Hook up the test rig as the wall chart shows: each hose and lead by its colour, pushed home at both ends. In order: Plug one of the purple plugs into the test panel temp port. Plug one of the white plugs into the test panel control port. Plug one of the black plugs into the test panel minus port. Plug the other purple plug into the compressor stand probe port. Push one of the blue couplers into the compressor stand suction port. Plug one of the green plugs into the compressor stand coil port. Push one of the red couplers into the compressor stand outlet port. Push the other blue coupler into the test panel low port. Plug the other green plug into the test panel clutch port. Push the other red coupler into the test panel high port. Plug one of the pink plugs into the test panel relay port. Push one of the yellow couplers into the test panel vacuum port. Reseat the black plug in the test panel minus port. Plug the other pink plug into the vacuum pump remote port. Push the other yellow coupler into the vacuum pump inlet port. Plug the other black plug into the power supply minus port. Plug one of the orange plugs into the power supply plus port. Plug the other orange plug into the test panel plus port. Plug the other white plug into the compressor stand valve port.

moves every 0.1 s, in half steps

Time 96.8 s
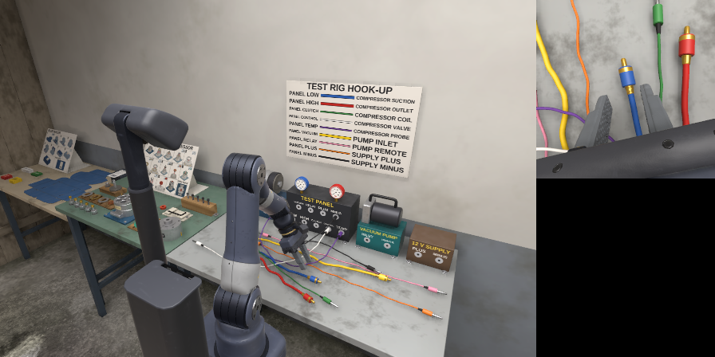C525 R530694482542587473446500416035e483583442

R509524492500506500500
hold
R499498498
hold
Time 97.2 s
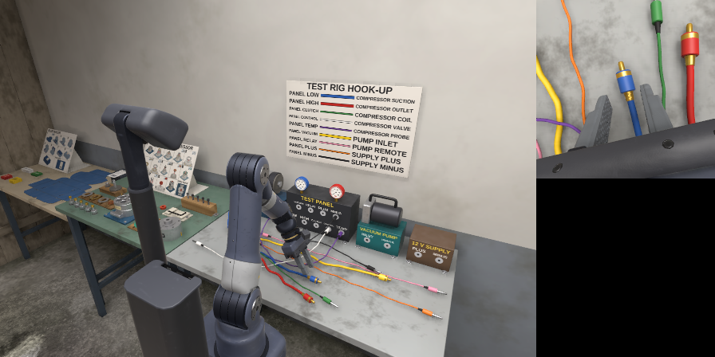C525 R531697481541587472444500417035e484584444

R503502498
R507514493
R511526491
R512528490
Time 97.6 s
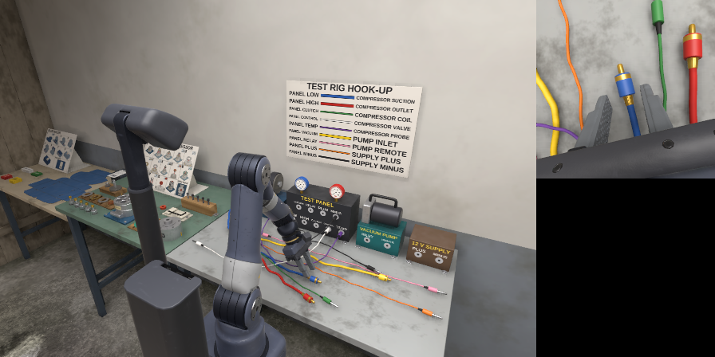C525 R533700480541587472444500417035e485585446

R513524491
R511520491
R507516493
R504510495500502500500
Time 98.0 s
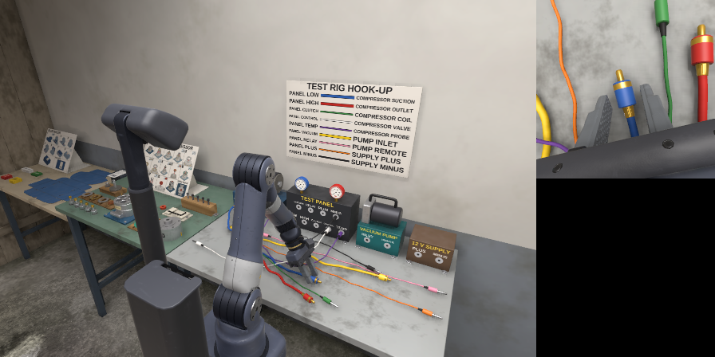C525 R535705478541587472444500417035e488586449

R503506498
R503504498
R502502499
hold
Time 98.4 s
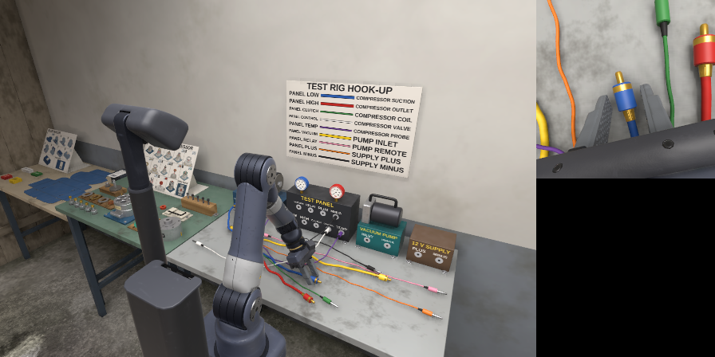C525 R536706478541587472443500418035e489587450

R500500500500500500465
hold
hold
hold
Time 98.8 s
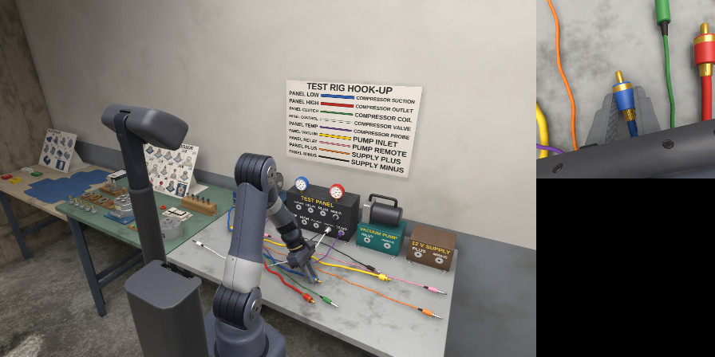C525 R536706478541587472443500418020e489587450

hold
hold
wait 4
R498476501500496500500
R498452504500492500500
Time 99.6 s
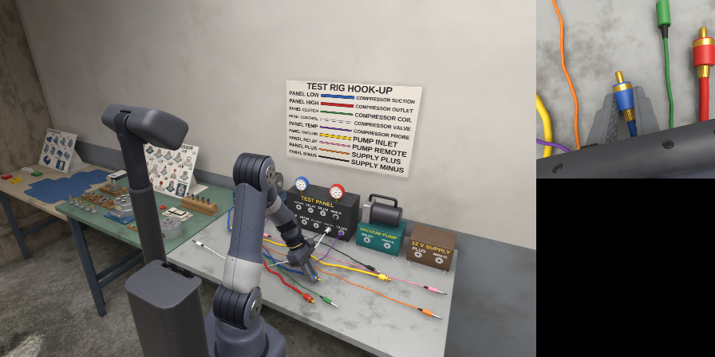C525 R535705478541587472444500417019e488586448

R494438513502480499500
R489434524500470500500
R482436535499464498500
R479446549500464500500
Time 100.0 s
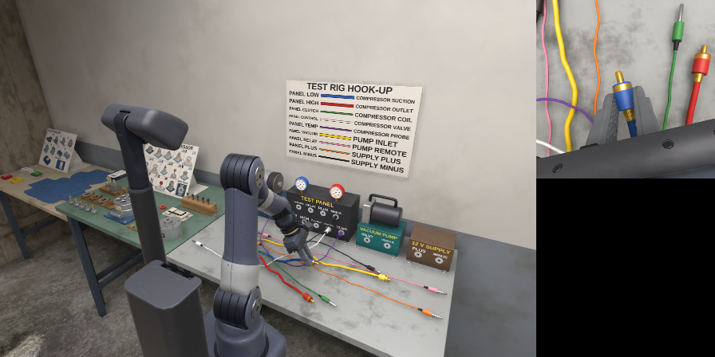C525 R532689485547586483465500406019e481582437

R476458558500464500500
R475470564500464500500
R475480568500462500500
R474488571501462502500
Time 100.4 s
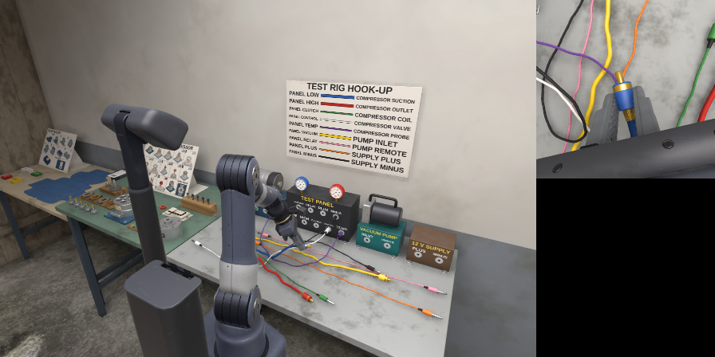C525 R527683499550586496493500400019e478582436

R473494572501464502500
R474498571502464499500
R476504573502462499500
R478508573501462502500
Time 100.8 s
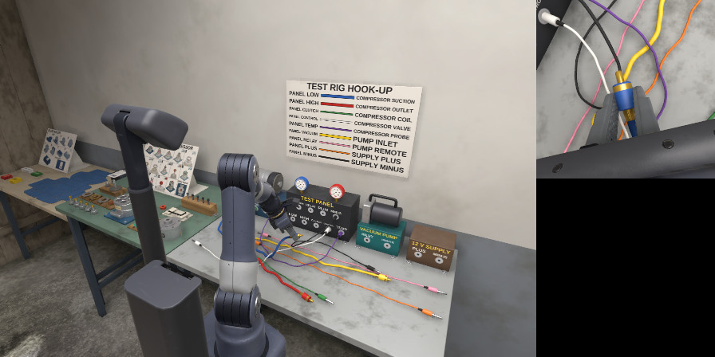C525 R521684515550586510520500402019e478583441

R479510575501464502500
R479514575500464500500
R481516574500462500500
R484518572503462501500
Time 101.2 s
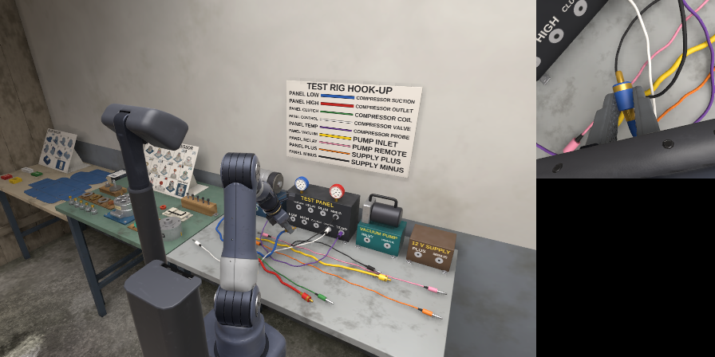C525 R518687529546587521543499410019e479585449

R487520572503462501500
R491522570500464500500
R495524570500464500500
R498526570503464501500
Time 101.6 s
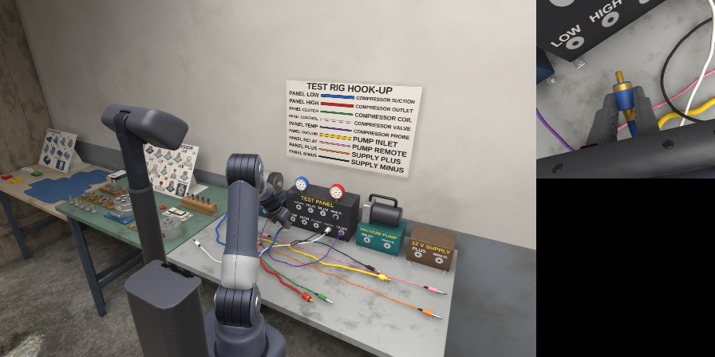C525 R516693547537587534569499428019e481590459

R505528571503464501500
R512528566500464500500
R516524554500472500500
R514518536503482501500
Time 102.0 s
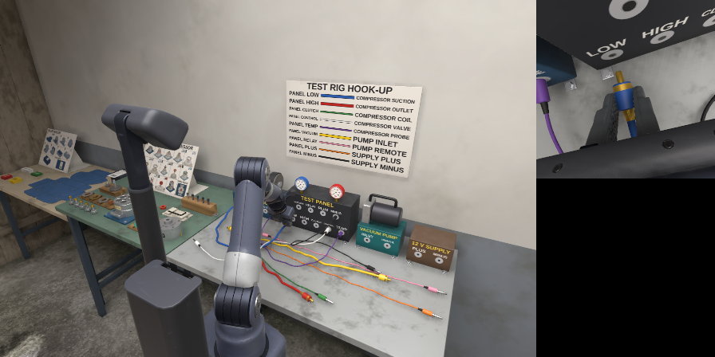C525 R518699561528587542584500445019e485596469

R509508518
R505500504
hold
hold
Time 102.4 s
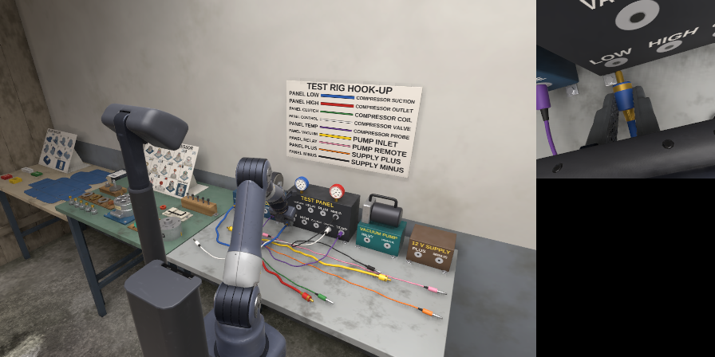C525 R519700562527586543585500447019e486597471

hold
hold
hold
R500498500
R502498503
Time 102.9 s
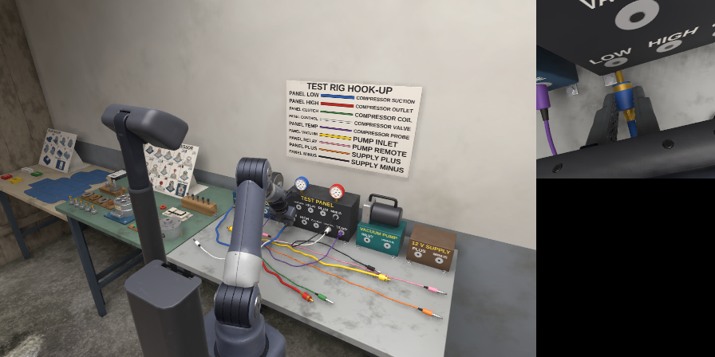C525 R519700562527586543585500447019e486597471

R505500504500498500500
R505498504
R506498506
R507498507
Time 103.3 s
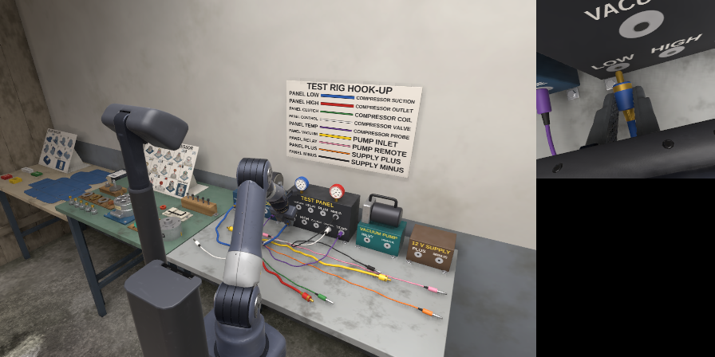C525 R520700564526586543585500448019e487598472

R507498507
R506496506
R504498507
R506498510
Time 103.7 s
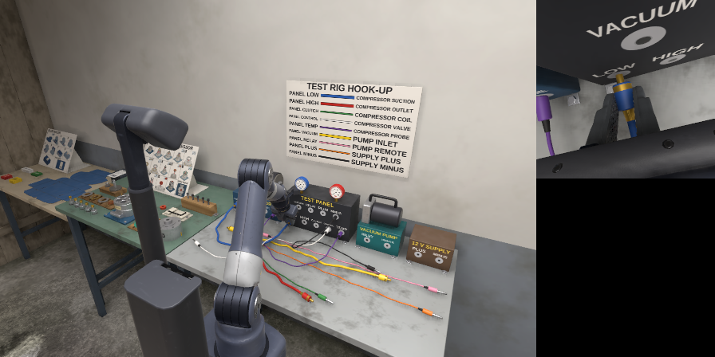C525 R521700565526586543585500447019e487599473

R506498510
R508498512
R508498512
R510498515
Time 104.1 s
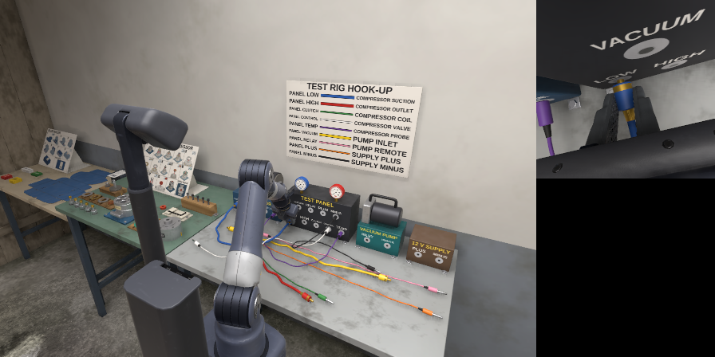C525 R521700566526587542585500447019e488600474

R511500517
R510500515
hold
R504500507
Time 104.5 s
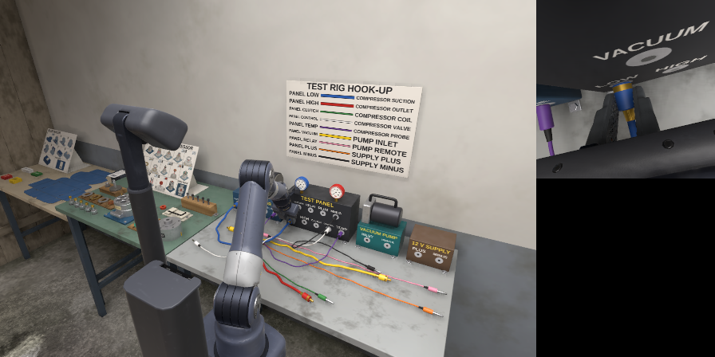C525 R522699567526587542585500447019e488600475

R502500503
R500500500
R499500498
hold
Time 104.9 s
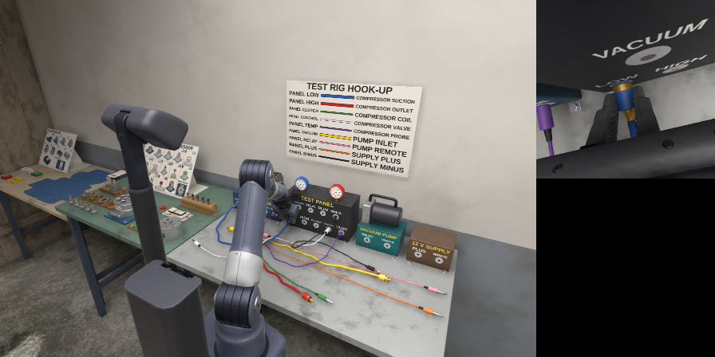C525 R522700567526586543585500447019e488600475

hold
R499500498500500500516
hold
hold
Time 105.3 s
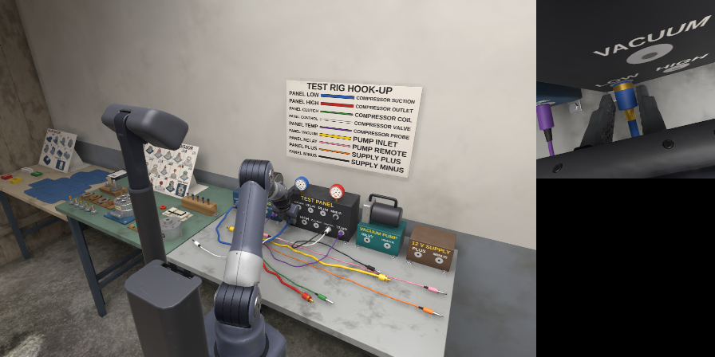C525 R522700567526586543585500447032e488600475

hold
R498490494
R495470484
R490450473502504499494
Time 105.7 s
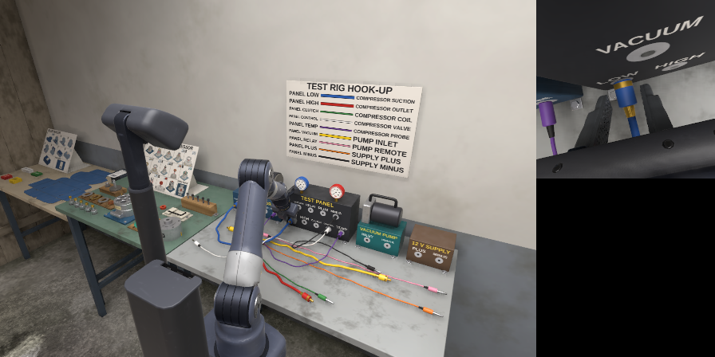C525 R521697566526586543585500447035e487599473

R488434460500518500500
R489430450500530500500
R489432443500536500500
R492438436500536500500
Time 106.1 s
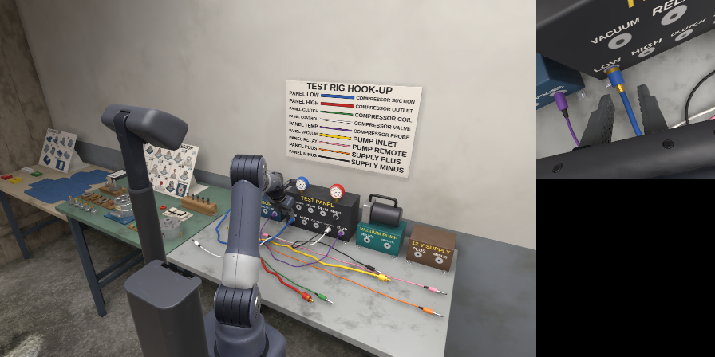C525 R519683556534586538574500432029e482591461

R496442431498536501500
R500448426498536501500
R501456421500536500500
R503462420500536500500
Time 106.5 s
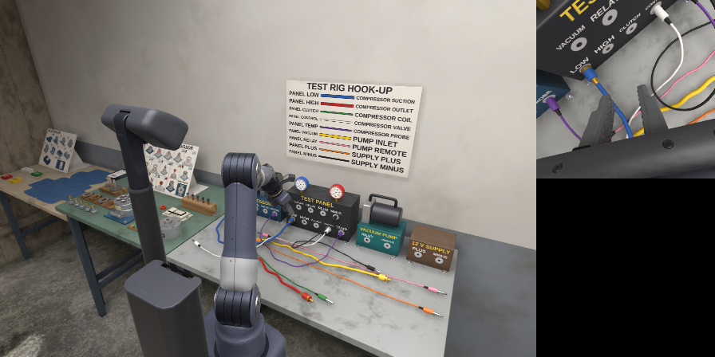C525 R518672541543586527553501415029e479585449

R505466416498536501500
R509472414498538501500
R510478413498538501500
R513484413498536501500
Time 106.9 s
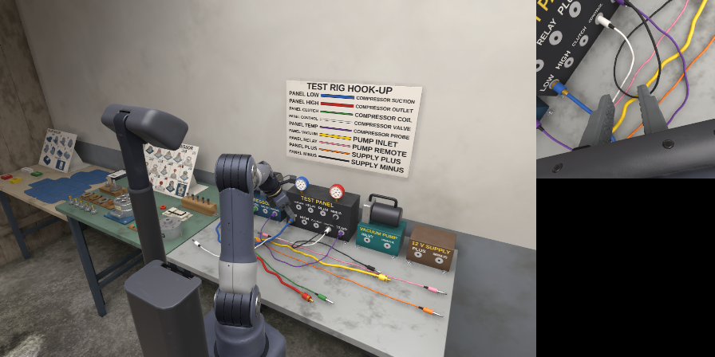C525 R519666525548586516531501405029e477582437

R515490412500536500500
R515496412500536500500
R516500411498536501500
R517504413498536501500
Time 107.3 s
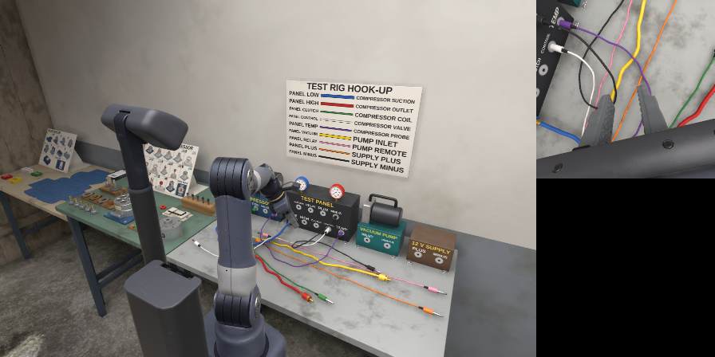C525 R522664504550587502502501400029e475580426

R519510414497536499500
R521516415499536498500
R522524417500536500500
R522530419498536501500
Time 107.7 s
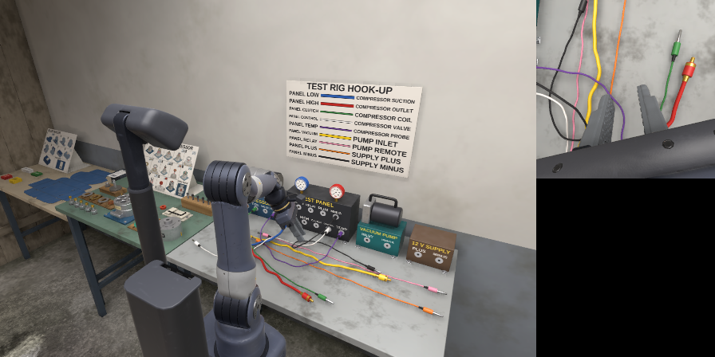C525 R527668486549586488475501403029e474580420

R523536421498536501500
R524542427500536500500
R526548433500536500500
R527556438500536500500
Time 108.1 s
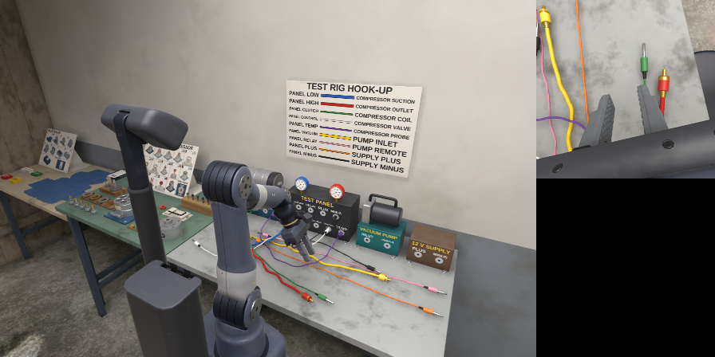C525 R532677469543587475450500414029e474580420

R526562448500536500500
R524564456500532500500
R519554471500522500500
R512536482500512500500
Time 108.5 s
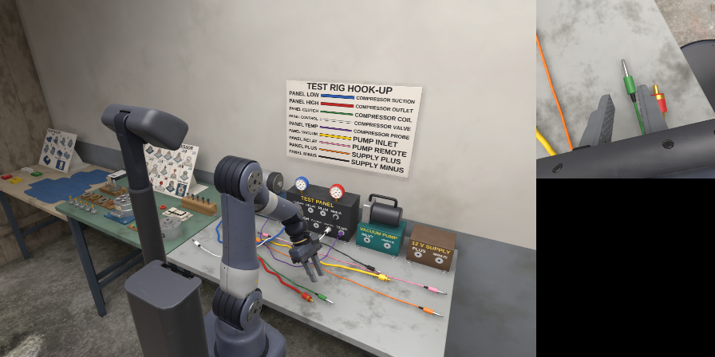C525 R537690460536587466432500427029e480581429

R505518492
hold
hold
hold
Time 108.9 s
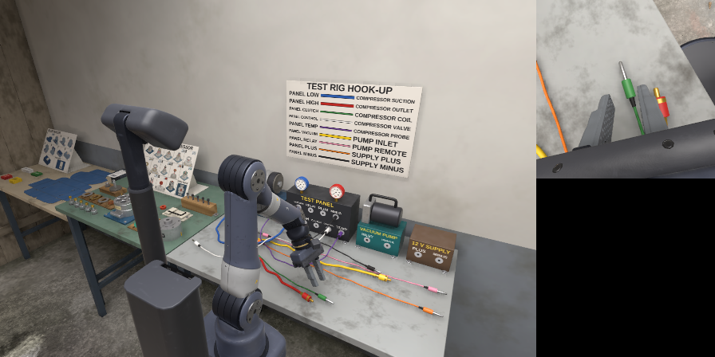C525 R537692459536587465430500429029e481581431

hold
R502516499500498500500
R502534499500494500500
R501540497498494501500
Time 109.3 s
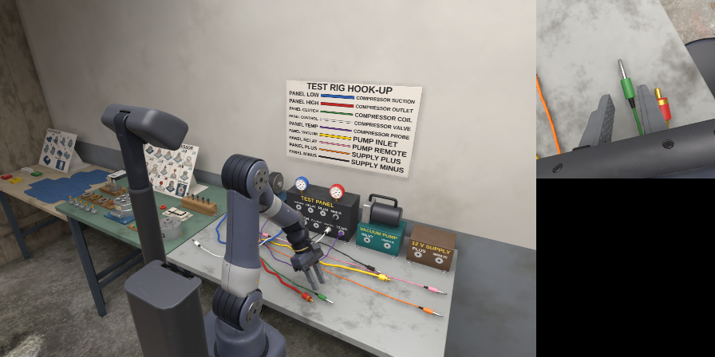C525 R538696459536587466431500427029e483582433

R501538497500494500500
R504532495
R508528490500498500500
R509520492
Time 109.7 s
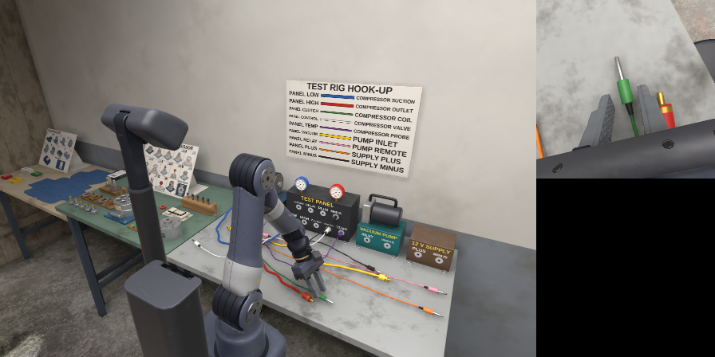C525 R539704458537587467434500425029e487583438

R507516493
R506510494
R505508497
hold
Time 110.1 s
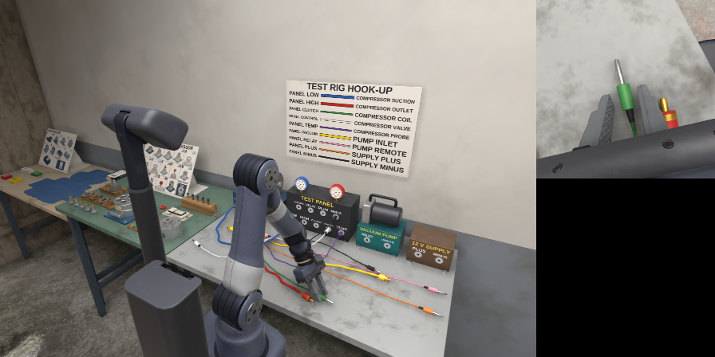C525 R540706457537587467434500425029e489584440

R502502499
R499500498500500500471
R499500498
hold
hold
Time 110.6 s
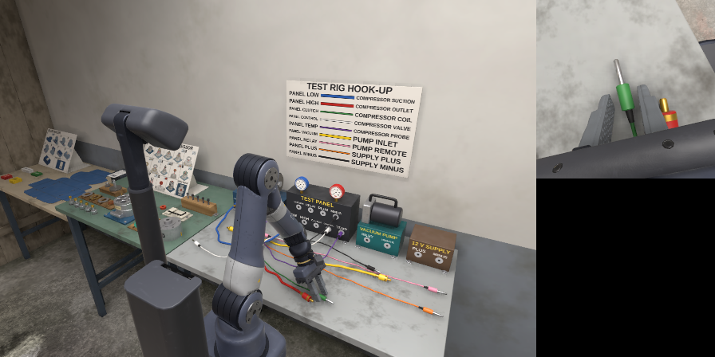C525 R540706457537587467434500425029e490584440

hold
hold
hold
hold
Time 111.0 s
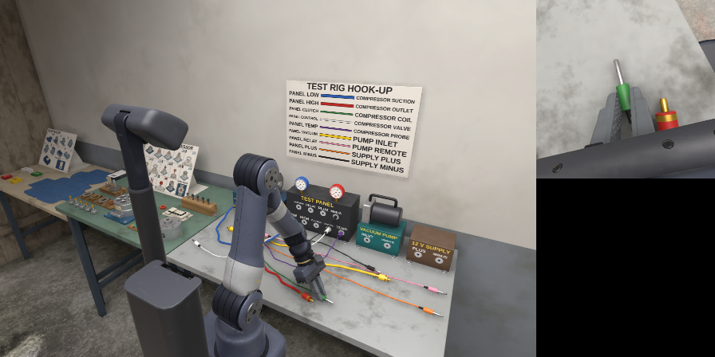C525 R540706457537587467434500425013e490584440

hold
hold
R500476500500498500500
R500454504500492500500
R497440514500480500500
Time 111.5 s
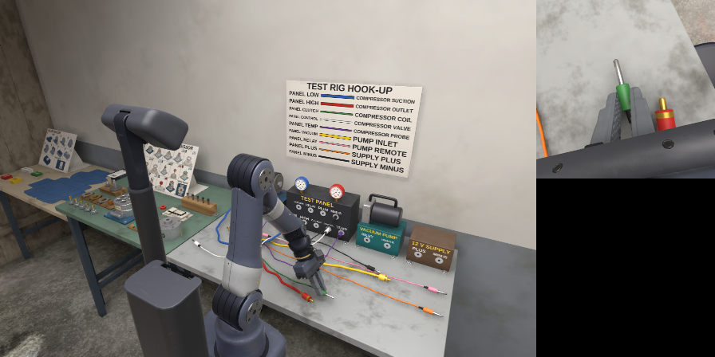C525 R540700458539587469437500422013e486582436

R495436522500470500500
R495438532500464500500
R495446544500464500500
R494458554500464500500
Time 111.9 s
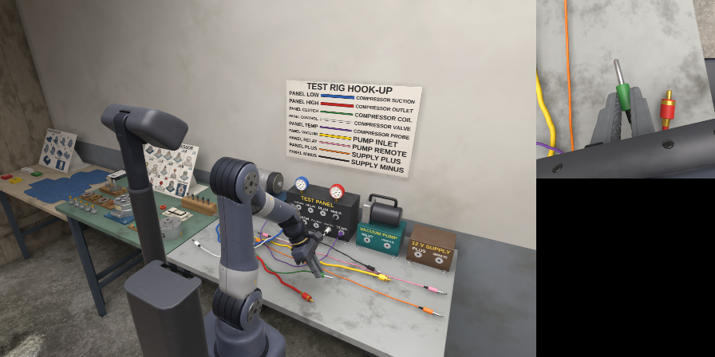C525 R539689464545587478456500410013e477580425

R492468562500464500500
R493476566500464500500
R492484569500464500500
R492492569501462502500
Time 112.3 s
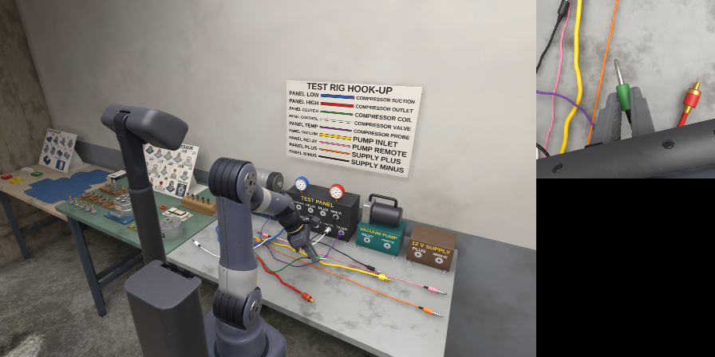C525 R537683480550587492486499401013e476580425

R494496568503462501500
R495500570502464499500
R494504573500464500500
R496508572501464502500
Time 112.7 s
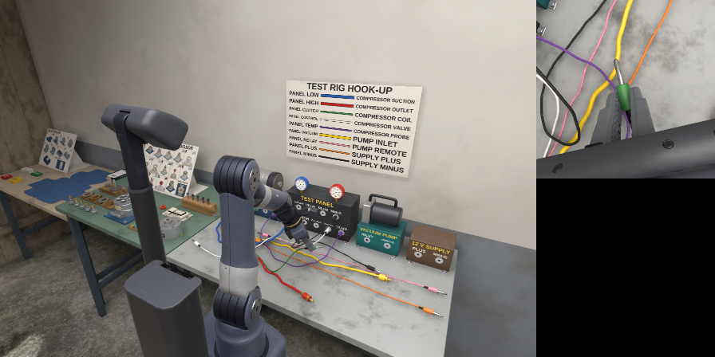C525 R535683496549587506514499401013e478581430

R497508569501464502500
R498510568502462499500
R500514567502464499500
R501516568500464500500
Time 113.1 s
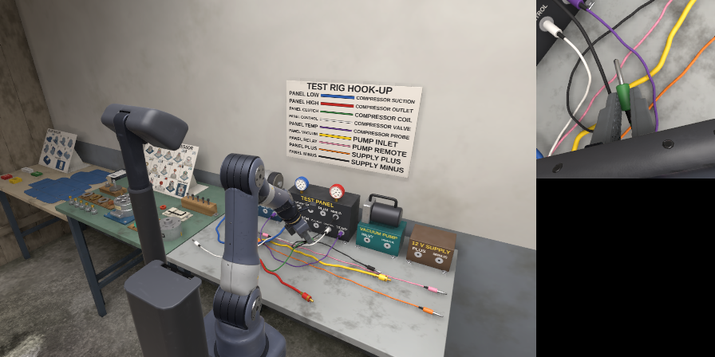C525 R535686511546587520540500408013e481582437

R501518568500464500500
R503520567501464502500
R507520567503462501500
R511522565502462499500
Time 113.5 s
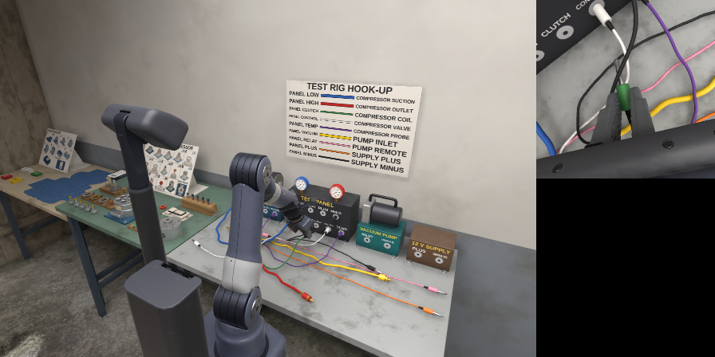C525 R536691526538587532564500423013e486585447

R511524565500464500500
R514526562500464500500
R516526559500464500500
R519522547502472499500
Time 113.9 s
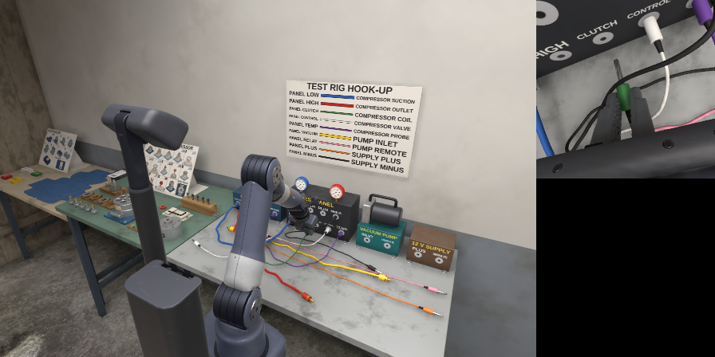C525 R540697540529587540582500442013e492590457

R514516534502482499500
R507510519
R503502505
hold
